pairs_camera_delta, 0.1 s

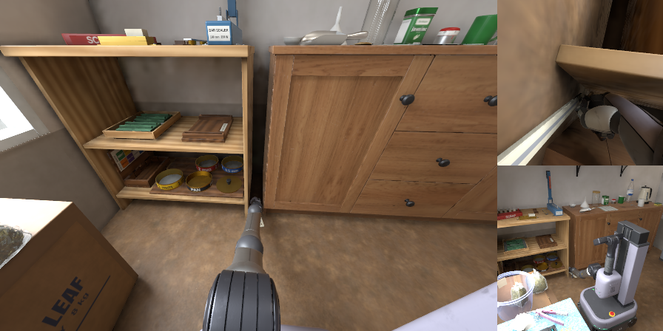R 72 240 1005, 58 31 75, -55 -54 64, 0, tips 28 66 80, 25 92 102, 5 34 54, -9 31 49. Base. Head -86 35. Camera 794, 0 -81 -58

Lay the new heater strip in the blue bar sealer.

position x=+0 y=+2 z=+1 rotation rx=-0.3 ry=+0.0 rz=-0.1 thumb thumb_x=+0 thumb_y=+0 thumb_z=+0 index index_x=+0 index_y=-1 index_z=+0 middle middle_x=+0 middle_y=+0 middle_z=+0 ring ring_x=+0 ring_y=+0 ring_z=+0 | base forward=+0 left=-2 turn_left=+0.0
